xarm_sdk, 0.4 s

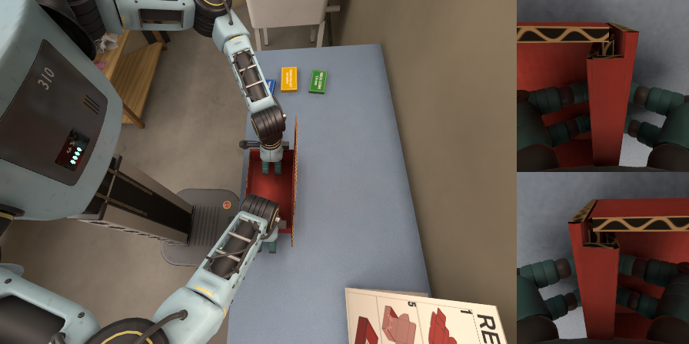R 434 -105 -8, 1 0 -100, 2 100 0, 9, tips 19 -14 106, 19 11 105, -19 11 105, -19 -13 106. L 442 113 -7, 0 0 -100, 3 100 0, 9, tips 19 13 107, 19 -11 106, -19 -11 106, -19 13 107. Base. Camera 495 -213 682, -13 38 -91, 99 6 -12
right.set_servo_cartesian([434.4, -104.5, -8.4, 179.9, 0.4, 178.8])
right.set_gripper_position(68)
right.move_thumb(18.5, -13.9, 106.5)
right.move_index(18.6, 11.3, 105.2)
right.move_middle(-18.6, 11.2, 105.4)
right.move_ring(-18.6, -13.5, 106.0)
left.set_servo_cartesian([441.6, 112.8, -7.4, -179.9, 0.3, 178.4])
left.set_gripper_position(65)
left.move_thumb(18.5, 13.4, 107.3)
left.move_index(18.6, -11.3, 105.9)
left.move_middle(-18.6, -10.9, 106.2)
left.move_ring(-18.6, 13.4, 107.5)
base.move(0.0, 0.0, 0.0)

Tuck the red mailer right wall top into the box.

right.set_servo_cartesian([435.2, -105.4, 10.8, 180.1, 0.2, 178.8])
right.set_gripper_position(255)
right.move_thumb(18.5, -25.9, 108.5)
right.move_index(18.6, 27.6, 110.0)
right.move_middle(-18.6, 28.0, 110.2)
right.move_ring(-18.6, -25.0, 109.4)
left.set_servo_cartesian([440.2, 113.4, 7.7, -179.9, 0.3, 178.3])
left.set_gripper_position(250)
left.move_thumb(18.5, 25.0, 109.4)
left.move_index(18.6, -24.5, 109.1)
left.move_middle(-18.6, -26.1, 110.0)
left.move_ring(-18.6, 25.6, 109.5)
base.move(0.1, 0.1, 0.0)
